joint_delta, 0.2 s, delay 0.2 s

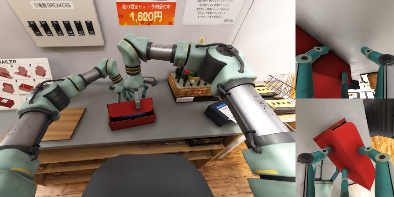R joints 104 3 -91 80 -112 113 87, 486 57 147, -3 -1 -100, -68 74 1, 76, tips 0 -45 147, 40 24 146, -40 23 147. L joints 84 26 -81 65 -106 100 18, 596 106 40, -11 -40 -91, 97 14 -18, 93, tips 0 55 147, 47 -27 146, -47 -27 147. Torso joints 255. Base. Head 0 42. Camera 110 1 497, 74 0 -67, 0 -100 0

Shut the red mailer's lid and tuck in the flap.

R485516503562459460565499t500500500i499498501m501500500 L499500500500500499502501t500500500i500499500m500500500 B500500500
